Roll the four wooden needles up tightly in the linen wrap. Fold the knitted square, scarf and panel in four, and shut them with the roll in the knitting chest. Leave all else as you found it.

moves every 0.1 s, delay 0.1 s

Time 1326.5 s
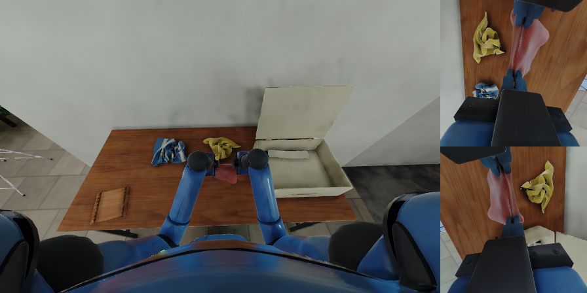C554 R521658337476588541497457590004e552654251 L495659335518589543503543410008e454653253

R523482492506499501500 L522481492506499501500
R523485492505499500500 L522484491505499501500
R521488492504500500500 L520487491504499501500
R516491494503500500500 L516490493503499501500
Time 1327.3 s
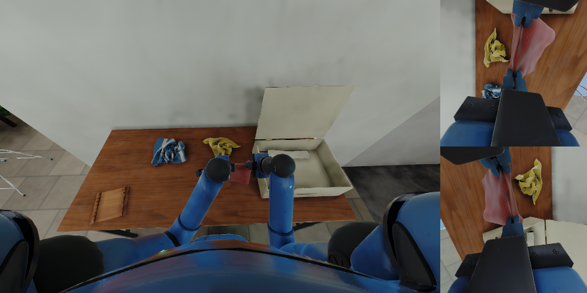C554 R533650332474583548497449586004e554654244 L508650330516584551504551414008e459652254

hold
hold
L500500500
B500499500
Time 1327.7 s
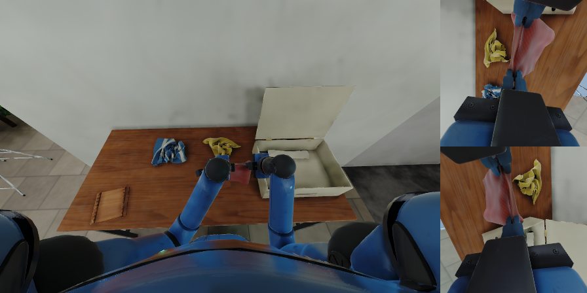C554 R534650332474583549497449586004e554654244 L508650330516584551504551414008e459652254

B501494500
B502486500
B502476500
B503468499
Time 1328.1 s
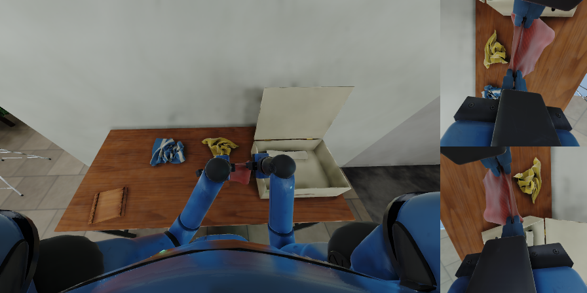C554 R534650332474583549496449586004e556654244 L509650330516584551504551414008e461652254

B504460499
B505454499
B505449499
B506445499
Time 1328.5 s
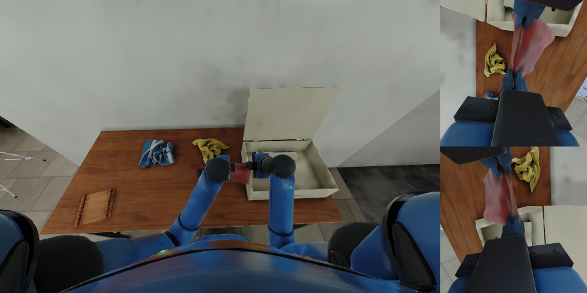C554 R534650332474583549497449586004e554654244 L508650330516584551504551414008e459652254

B506443499
B506442499
B506443498
B506444498
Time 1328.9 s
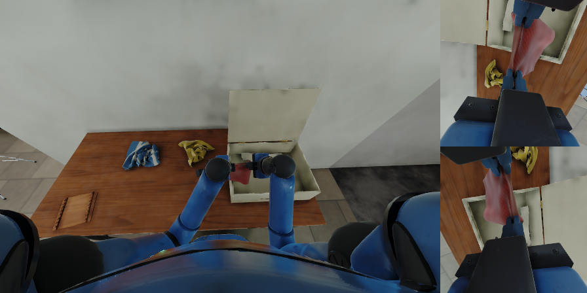C554 R533650332474583549497449586004e554654244 L508650330516584551504551414008e459652254

B505448499
B505453500
B504459499
B503466499
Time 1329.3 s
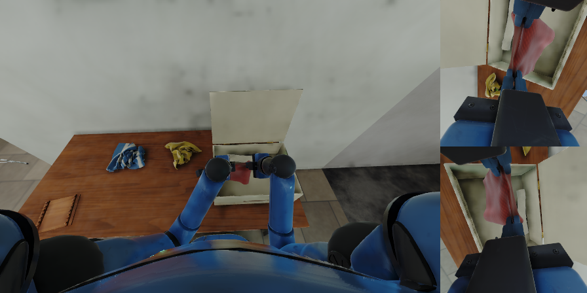C554 R533650332473583549497449586004e553654244 L508650330516584551503551414008e458652254

B503474499
B502482500
B501491500
hold
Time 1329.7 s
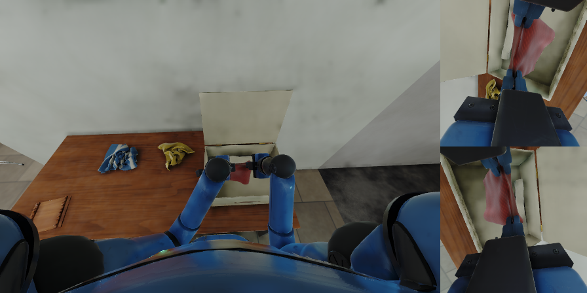C554 R533650332473583548497449586004e553654244 L508650330515584551503551414008e458652254

hold
hold
hold
hold
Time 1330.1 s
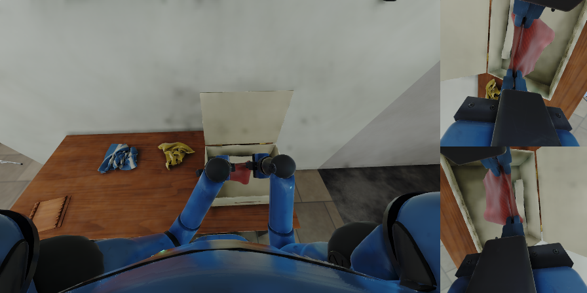C554 R534650332474583549496449586004e555654244 L508650330516584551504551414008e460652254

R502500500 L502500500
R500500500500500500500 L500500500500500500500
hold
hold
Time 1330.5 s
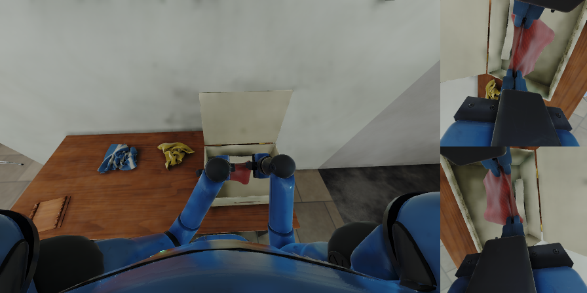C554 R533650332474583548497449586004e554654244 L508650330516585551504551414008e459652254

hold
hold
hold
R502504498500500501500 L501504498500499501500
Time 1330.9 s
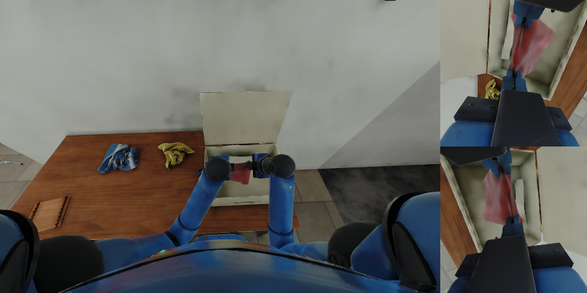C554 R533650332474584548497449586004e554654244 L508650330516585551504551414008e459652254

R501509497499499501500 L501509497499499502500
R501515495498498502500 L501515495498499502500
R502519494497498503500 L501519494497498503500
R503523493496498503500 L501523493496497504500
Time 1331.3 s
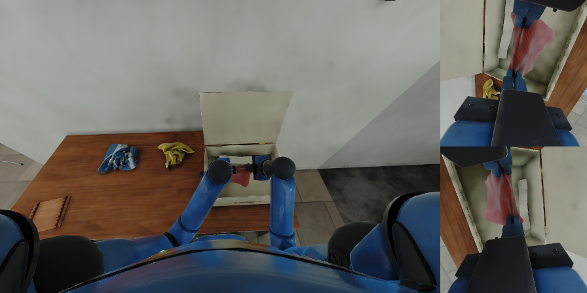C554 R534655330471584545496452587004e554654241 L509655329513586549504549413008e459653253

R503525492496498503500 L502525492495497504500
R503526492496498503500 L502526492495498504500
R502526492496498503500 L502526492496498503500
R502526492496498503500 L501526492495498503500
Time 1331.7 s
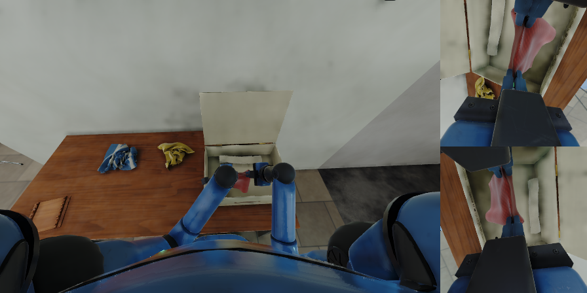C554 R535668327464585538496458591004e554654233 L510668325506590543504543410008e457653250

R502526492496498502500 L501526492495499502500
R502524493495499501500 L501525493495499502500
R501521494495500501500 L500522494496499501500
R501517495497500501500 L500516495496499501500
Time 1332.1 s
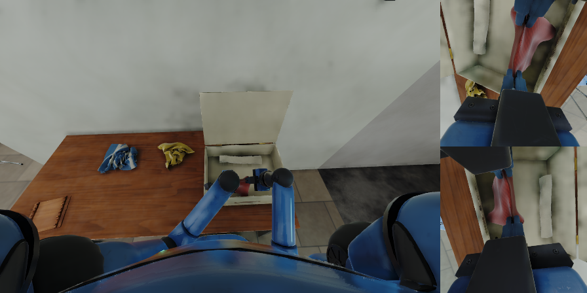C554 R536678324461587532495464593004e553653230 L510679322502593537505537407007e456653248

R501512496498500501500 L500511497
R501507500498500500500 L500507500498500500500
R500505504 L500505504
R500505508 L499505508499500500500
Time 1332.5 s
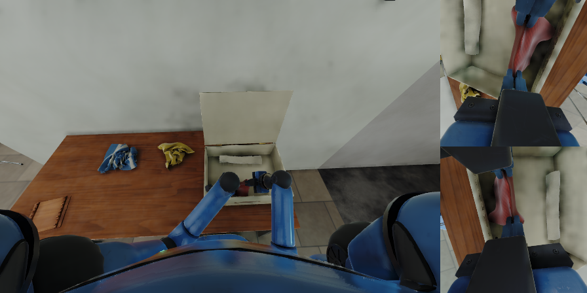C554 R536682323461587530496466594004e553653229 L510682322502594534505534406007e456653248

R500507510499500500500 L499507510
R500508511497500500500 L499508512498500500500
R500507513497500500500 L499508513497500500500
R500507514497500500500 L499507514496500500500
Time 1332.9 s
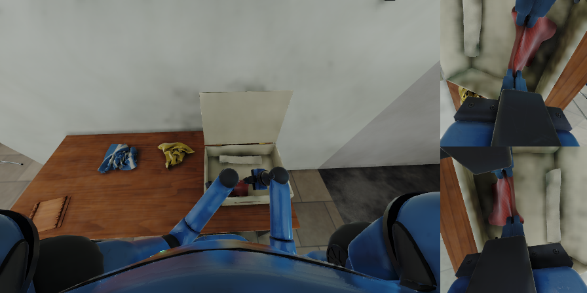C554 R535686328461588528495468595004e553654233 L510685326502595532505532405007e457653250

R500506514496500499500 L499506514496500500500
R500507513495500499500 L499507513495500500500
R499508513495500500500 L499508513495500500500
R499508512495500500500 L498509512495499500500
